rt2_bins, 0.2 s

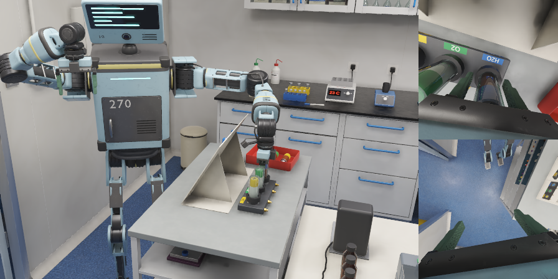R 389 -187 431, 0 0 -100, 0 100 0, 110. L 427 527 66, 0 0 -100, -91 42 0, 66. Base. Camera 1985 36 840, -92 15 -36, 16 99 1

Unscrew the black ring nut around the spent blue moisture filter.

0 128 128 128 128 128 128 0 128 128 128 128 129 65 102 128 128 128
